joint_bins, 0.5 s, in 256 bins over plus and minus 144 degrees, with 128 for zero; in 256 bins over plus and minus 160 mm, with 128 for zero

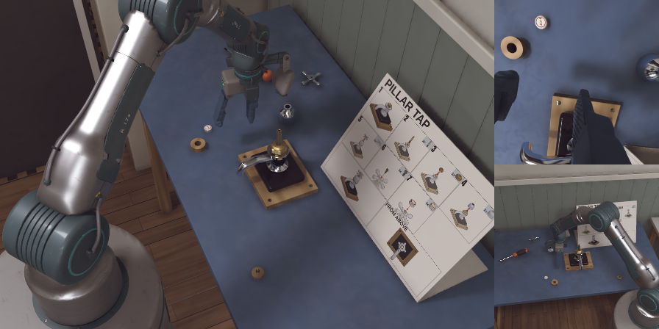R joints -25 49 89 0 42 135, 587 260 927, -1 0 -100, 94 -35 -1, 67. Torso joints 270. Base. Camera -16 -608 2000, 37 53 -77, 82 -58 -1

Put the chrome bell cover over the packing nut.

128 128 128 128 128 128 190 128 197 212 120
